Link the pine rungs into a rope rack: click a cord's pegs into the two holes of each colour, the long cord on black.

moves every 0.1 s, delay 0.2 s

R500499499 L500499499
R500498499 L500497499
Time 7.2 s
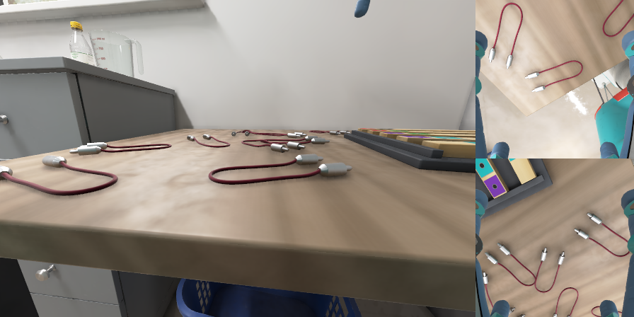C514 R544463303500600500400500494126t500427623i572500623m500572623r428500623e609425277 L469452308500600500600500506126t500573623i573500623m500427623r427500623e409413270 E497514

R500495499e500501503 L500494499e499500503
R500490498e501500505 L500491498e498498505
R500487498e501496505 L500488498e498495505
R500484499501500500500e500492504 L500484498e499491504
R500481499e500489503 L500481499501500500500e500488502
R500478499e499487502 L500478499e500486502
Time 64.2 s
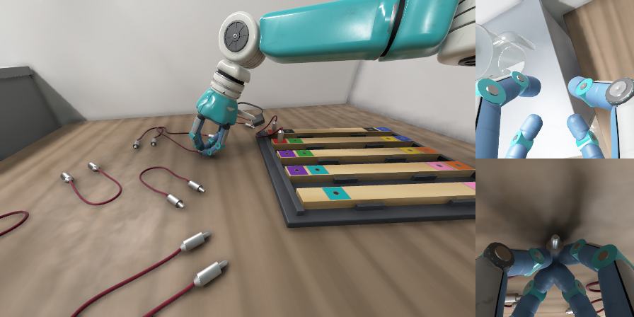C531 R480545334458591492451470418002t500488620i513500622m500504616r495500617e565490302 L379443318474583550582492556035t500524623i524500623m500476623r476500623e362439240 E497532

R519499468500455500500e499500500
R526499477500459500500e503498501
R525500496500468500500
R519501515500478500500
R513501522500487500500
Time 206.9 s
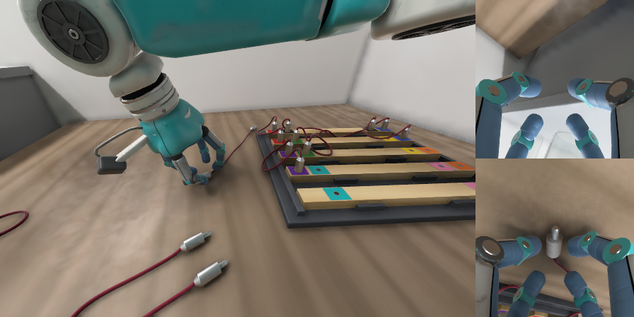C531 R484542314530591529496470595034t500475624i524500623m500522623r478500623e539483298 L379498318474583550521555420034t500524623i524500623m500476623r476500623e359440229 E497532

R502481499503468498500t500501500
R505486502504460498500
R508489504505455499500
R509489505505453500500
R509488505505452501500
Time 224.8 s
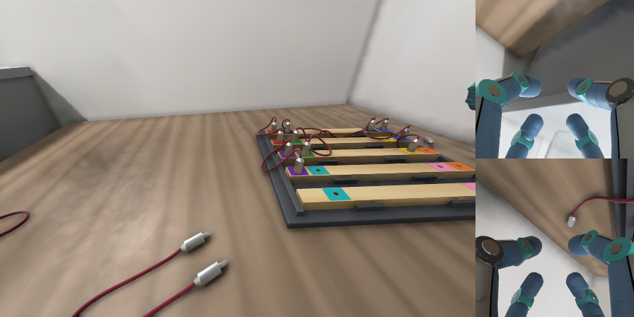C531 R618524329536574557449465579034t500476623i524500623m500523623r476500623e643458249 L379498318474582550521556420034t500524623i524500623m500476623r476500623e359440229 E497532

R501507500507502507500
hold
R499499500
hold
R500499500
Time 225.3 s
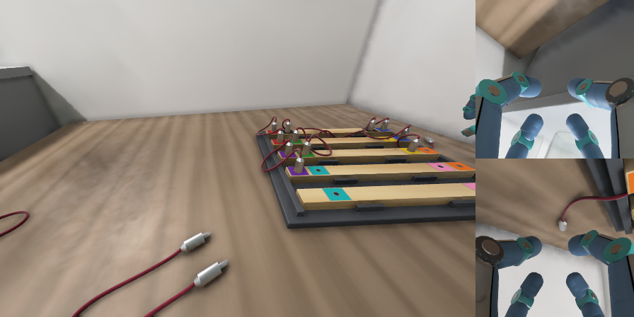C531 R618528330530571564458450576034t500476623i524500623m500523623r476500623e644458246 L379498318474582550521556420034t500524623i524500623m500476623r476500623e359440229 E497532

R502499504
R503499509501499500500
R504502517501498500500
R505505522500498499500
R506509524500498499500e496507516
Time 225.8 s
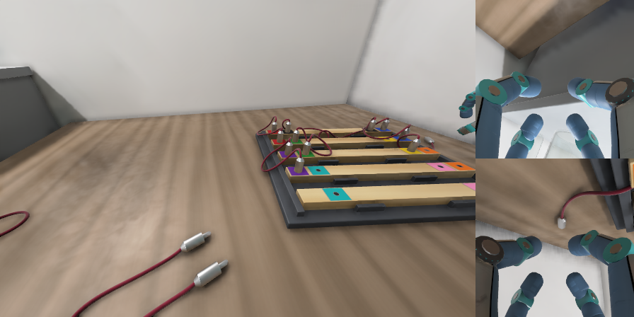C531 R619529335529571565456450575034t500476623i524500623m500523623r476500623e644460248 L379498318474582550521556420034t500524623i524500623m500476623r476500623e359440229 E497532

R505511522e495508517
R504509516501499500500e497508511
R503506509e498507507
R501502503
hold
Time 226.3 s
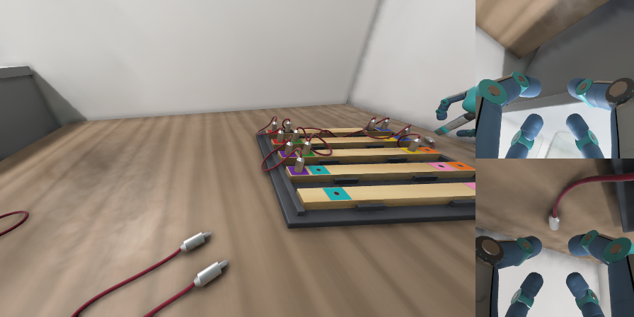C531 R622534344528570565454450573034t500476623i524500623m500523623r476500623e642463255 L379498318474583550521556420034t500524623i524500623m500476623r476500623e359440229 E497532

R500499500
hold
R500500500
R502505504
R505512510
R507517514499500500500
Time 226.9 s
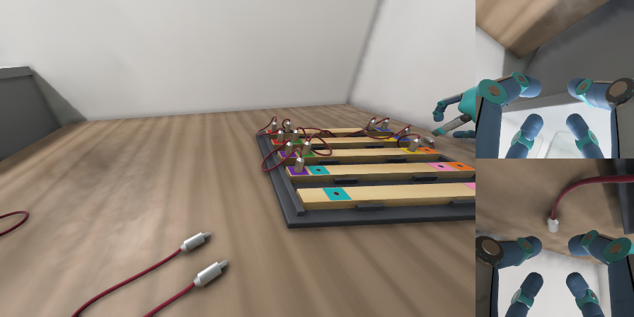C531 R622535345528570566454450573034t500476623i524500623m500523623r476500623e642464256 L379498318474582550521556420034t500524623i524500623m500476623r476500623e359440229 E497532

R507519515
R505514512
R503508507
hold
R500500500
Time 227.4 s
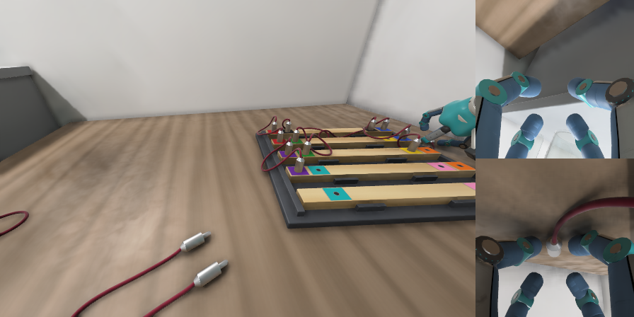C531 R625544352528571565454450574034t500476623i524500623m500523623r476500623e639470261 L379498318474582550521556420034t500524623i524500623m500476623r476500623e359440229 E497532

Rt500499501
hold
Rt500502501i496500500m500497500r504500500
R500501499t500511500i489500500m500489500r512500500
Rt500512500i488500500m500489500r512500500
R499501500t500506500m500491500
R500501500t500513491i479500487m500481488r519500487
R500502500t500526478i463500466m500467469r533500468
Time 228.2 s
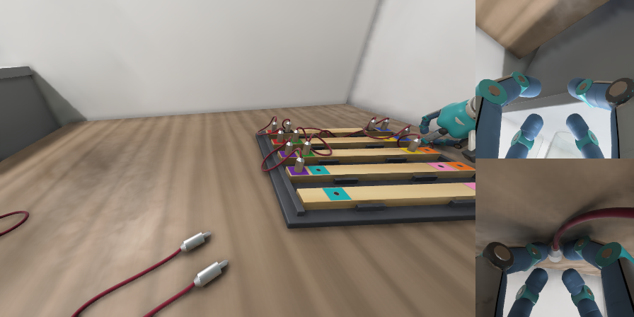C531 R625545353528571565454450574018t500485624i517500624m500516623r484500624e639471262 L379498318474582550521556420034t500524623i524500623m500476623r476500623e359440229 E497532

R500503500t500533467i457500448m500464455r536500455
Rt500531471i458500451m500468463r531500464
R500502499t500528474i458500453m500469466r530500466
hold
hold
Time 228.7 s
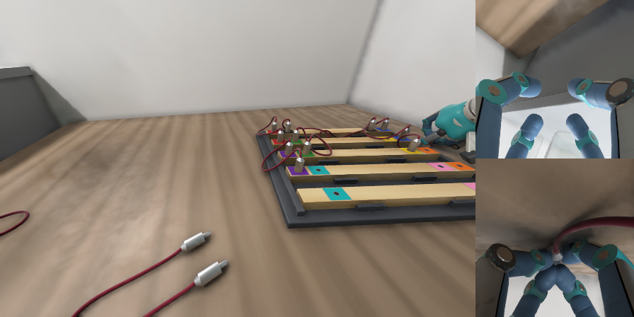C531 R625545353528571565454450574002t500490620i514500622m500505616r496500616e639472262 L379498318474582550521556420034t500524623i524500623m500476623r476500623e359440229 E497532

hold
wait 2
R500496499499498499500
R500489499498496497500
R500477499498491494500
R498468498496486490500
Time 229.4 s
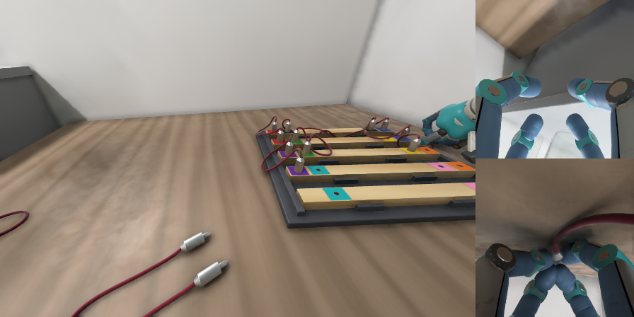C531 R625544353527571565451452573002t500490620i514500622m500505616r496500616e639471262 L379498318474583550521556420034t500524623i524500623m500476623r476500623e359440229 E497532

R495467496494481486500
R491470494492476482500
R488474492488471477500
R485478491482468473500
R485479491477467472500
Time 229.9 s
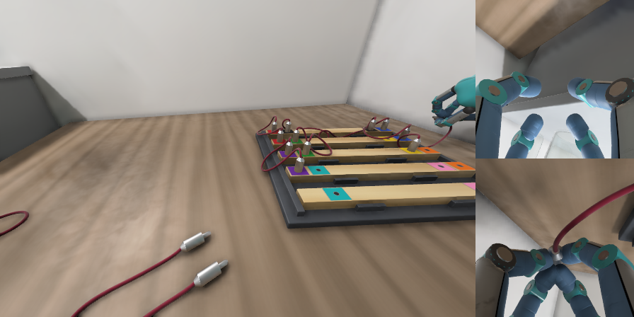C531 R622529351523572565420476555002t500490620i514500622m500505616r496500616e640462258 L379498318474582550521556420034t500524623i524500623m500476623r476500623e359440229 E497532

R484480492472466472500
R484481491469465473500
R483483490469463475500e485488522
R482486489471461479500
R482489489475460483500
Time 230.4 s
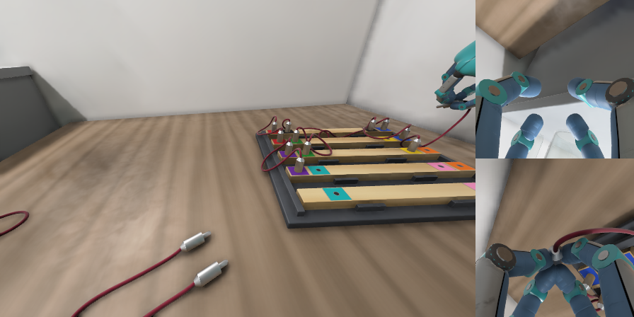C531 R613520345529586542407535492002t500490620i514500622m500505616r496500616e636455263 L379498318474582550521556420034t500524623i524500623m500476623r476500623e359440229 E497532

R481494487481458487500
R480497486485456490500
R480498486488456491500
R480499486490456491500
R480499486494455491500e504495491
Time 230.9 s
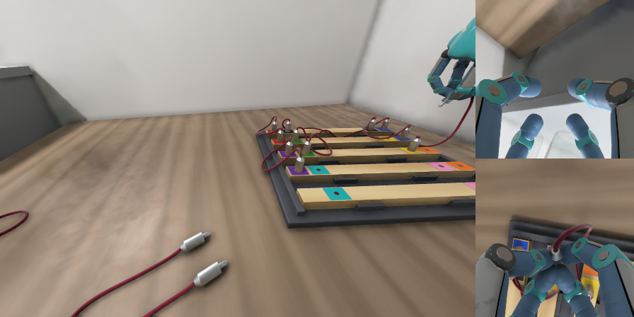C531 R603516339527592530456539419002t500490620i514500622m500505616r496500616e632451268 L379498318474582550521556420034t500524623i524500623m500476623r476500623e359440229 E497532

R481499486500455492500e508494484
R483503486508456492500
R486510487514458493500
R490517491518463493500
R494522494520470493500
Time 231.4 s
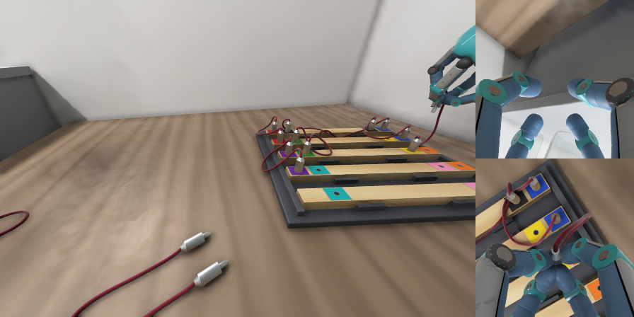C531 R592518332513587548537541417002t500490620i514500622m500505616r496500616e636450262 L379498318474582550521556420034t500524623i524500623m500476623r476500623e359440229 E497532

R497520495517479495500
R499515497513487497500
R500507499508494499500
R500501500503498500500
Rt500530473i457500452m500468465r531500465
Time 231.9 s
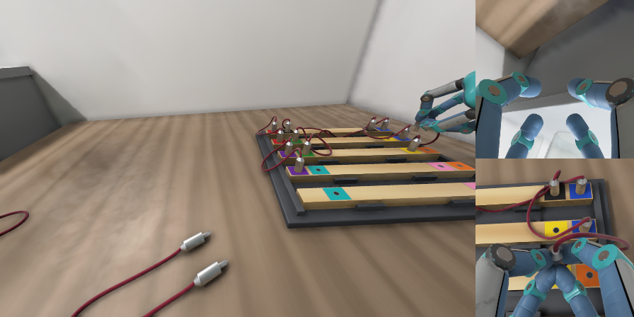C531 R589528330494568573571554455002t500490620i514500622m500505616r496500616e642456252 L379498318474582550521556420034t500524623i524500623m500476623r476500623e359440229 E497532

hold
hold
R500499500
hold
hold
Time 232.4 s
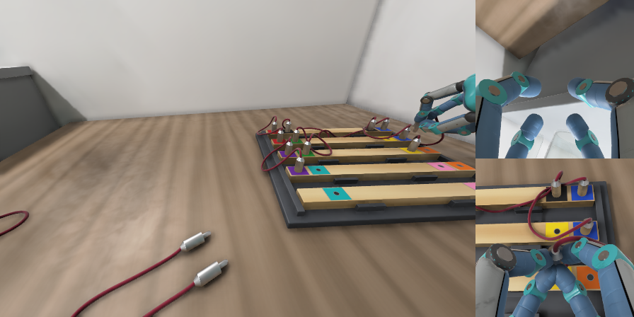C531 R589528330494568573571555455002t500490620i514500622m500505616r496500616e642456252 L379498318474582550521556420034t500524623i524500623m500476623r476500623e359440229 E497532

hold
hold
hold
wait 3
R500498511
R499498523501500500500
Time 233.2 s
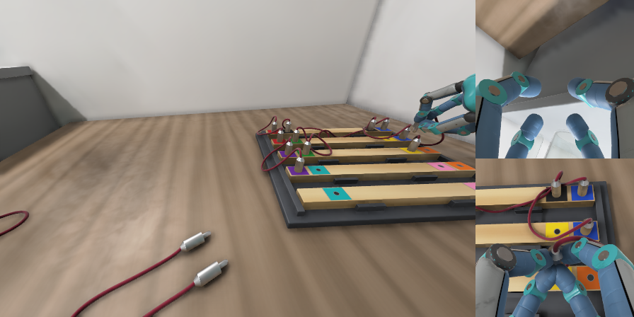C531 R589528330494568573571555455002t500490620i514500622m500505616r496500616e642456252 L379498318474582550521556420034t500524623i524500623m500476623r476500623e359440229 E497532

R498500527502500500500
R498503523
R499509513
R500515504
R501515499
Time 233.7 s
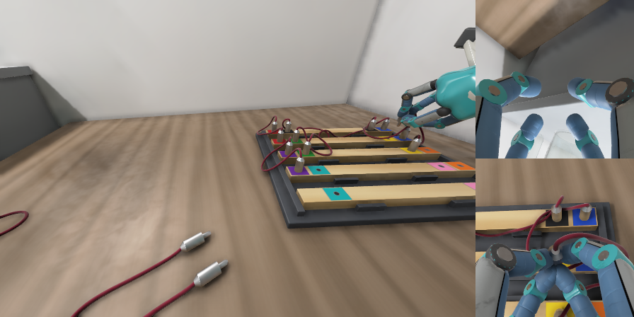C531 R589528341494567574571555456002t500490620i514500622m500505616r496500616e639458258 L379498318474582550521556420034t500524623i524500623m500476623r476500623e359440229 E497532

R500512499
R500509499
R500508499
R500506499
R500504499
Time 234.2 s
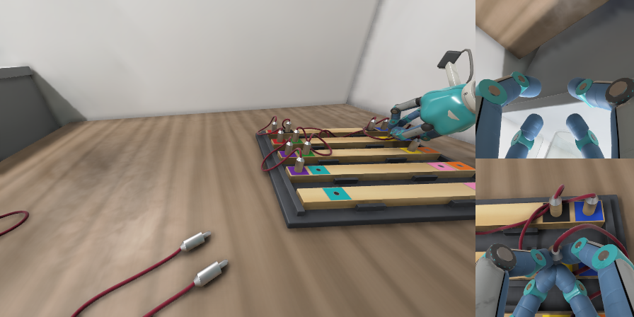C531 R589536342494566575571555456002t500490620i514500622m500505616r496500616e639463262 L379498318474582550521556420034t500524623i524500623m500476623r476500623e359440229 E497532

R501503499
hold
hold
hold
hold
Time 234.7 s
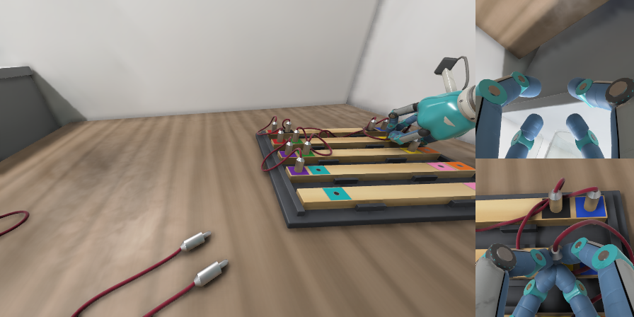C531 R589538342494566575571556457002t500490620i514500622m500505616r496500616e639464262 L379498318474582550521556420034t500524623i524500623m500476623r476500623e359440229 E497532

hold
hold
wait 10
R500504499
R500507499
R501510499
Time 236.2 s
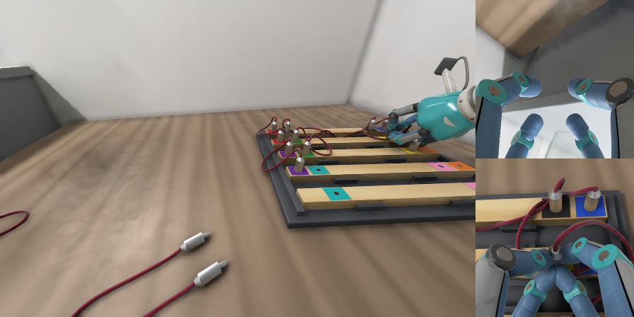C531 R589538342494566575571556457002t500490620i514500622m500505616r496500616e638464262 L379498318474582550521556420034t500524623i524500623m500476623r476500623e359440229 E497532

R501512499
R501512498
R501509499
hold
hold
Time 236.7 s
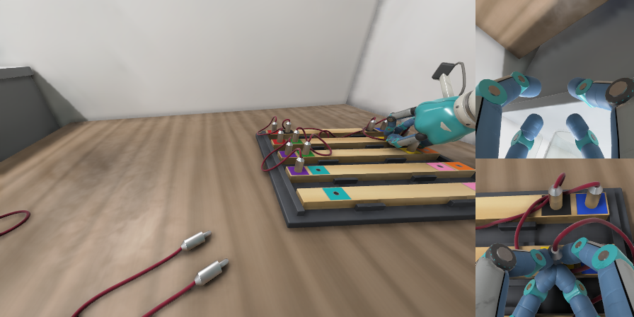C531 R589540342494565576571556458002t500490620i514500622m500505616r496500616e639466263 L379498318474582550521556420034t500524623i524500623m500476623r476500623e359441229 E497532

R501504499
R501500499
R501499500
hold
hold
hold
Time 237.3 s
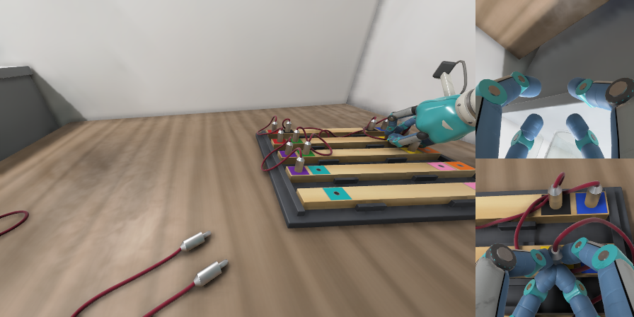C531 R589539342494566575571556457002t500490620i514500622m500505616r496500616e638465262 L379498318474582550521556420034t500524623i524500623m500476623r476500623e359440229 E497532

hold
R500499499t500527477i459500458m500470470r529500470 L504497497487493502500
R500498499t500513490i474500480m500485489r513500489 L508495493475486503500
R500498501t500494501i499500498m500509504r490500504 L517491487476479500500
R500497500t500487503i509500501m500519506r480500507 L521488478484472497500e519480526
R500496499t500486504i510500502m500518506 L525485470492466494500e514484512
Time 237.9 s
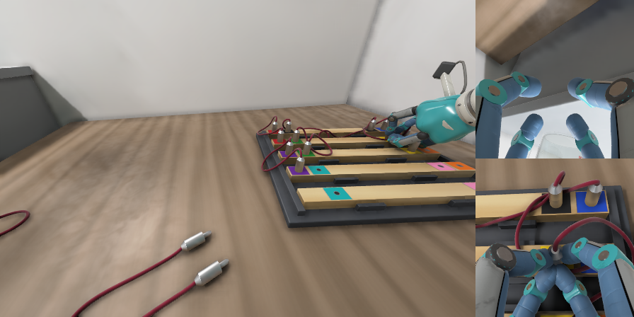C531 R589539342494566575571555456002t500489620i514500622m500505617r496500616e638465262 L380497316468589531529541413034t500524623i524500623m500476623r476500623e363436238 E497532

R500496499t500487504i510500502m500518506 L529483466497462493500e508488502
R501496496t500496501i505500501m500516505r493500502 L531483464499460495500e506490499
R501494492t500501500i501500500m500516505 L531483464498459496500e506490499
R502489487496501498500i499500499m500513503 L531483464494458493500e504492497
R501482483492502496500 L530483464491457490500e501495495
